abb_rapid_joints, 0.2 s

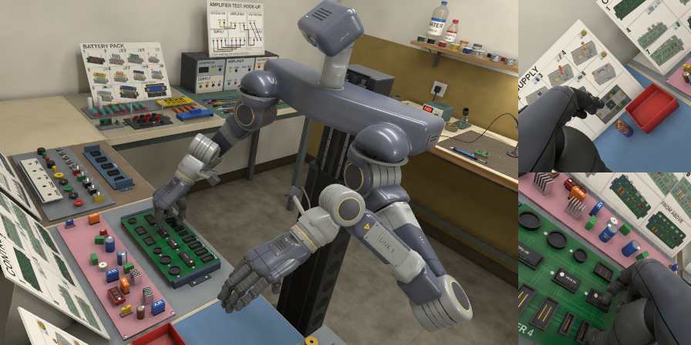R joints 77 38 -98 133 19 -94 42, 367 -182 47, -6 1 -100, 100 -3 -6, 21, tips 15 21 125, 15 69 123, 6 43 74, -10 40 66, -21 39 59. L joints 73 62 -65 128 56 -83 27, 439 237 191, 19 -4 -98, -96 20 -20, 96, tips 15 12 123, 21 -106 124, 4 -106 125, -13 -107 122, -28 -104 102. Torso joints 561. Base. Camera 832 599 741, -62 -62 -48, -75 64 14
T_ROB_R: MoveAbsJ [76.8,38.1,-98.1,132.5,19.3,-94.1,42.4], vmax, fine, tool0;
T_ROB_R: g_MoveTo 20.7;
T_ROB_R: Set_thumb [14.7,20.5,124.7];
T_ROB_R: Set_index [15.2,69.2,123.1];
T_ROB_R: Set_middle [6.1,43.4,74.2];
T_ROB_R: Set_ring [-10.0,40.0,66.0];
T_ROB_R: Set_little [-21.1,39.5,59.4];
T_ROB_L: MoveAbsJ [73.3,62.0,-64.6,128.0,55.8,-83.4,26.8], vmax, fine, tool0;
T_ROB_L: g_MoveTo 96.0;
T_ROB_L: Set_thumb [15.1,12.0,123.1];
T_ROB_L: Set_index [21.1,-105.7,124.2];
T_ROB_L: Set_middle [4.0,-106.2,125.3];
T_ROB_L: Set_ring [-12.5,-106.9,121.5];
T_ROB_L: Set_little [-28.1,-104.4,102.2];
Set_torso [561.1];
Set_base [0.0,0.0,0.0];

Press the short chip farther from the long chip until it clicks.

T_ROB_R: MoveAbsJ [77.2,37.7,-99.7,130.2,20.0,-94.0,41.9], vmax, fine, tool0;
T_ROB_R: g_MoveTo 23.9;
T_ROB_R: Set_thumb [14.4,21.0,124.7];
T_ROB_R: Set_index [15.2,75.1,127.1];
T_ROB_R: Set_middle [5.9,43.8,73.7];
T_ROB_R: Set_ring [-10.0,40.0,66.2];
T_ROB_R: Set_little [-21.7,39.6,58.7];
T_ROB_L: MoveAbsJ [72.7,62.6,-64.2,127.8,56.1,-83.7,27.1], vmax, fine, tool0;
Set_torso [559.3];
Set_base [-0.1,-0.1,0.0];
